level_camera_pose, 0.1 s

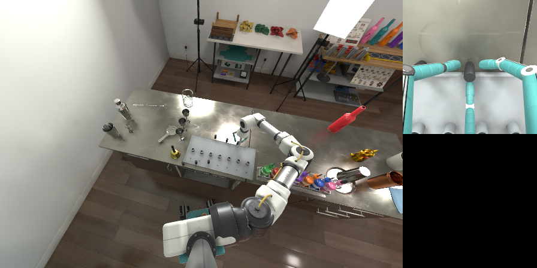R 289 1116 555, 0 100 0, 71 0 -71, 35, tips 0 -24 199, 21 12 199, -21 12 199. Base. Camera 1146, 0 87 50, 100 1 0
R572779389500600500571500429035t500500500i500500500m500500500 B500500500

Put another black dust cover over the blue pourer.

R572779389500600500571500429027t500504500i496498500m504498500
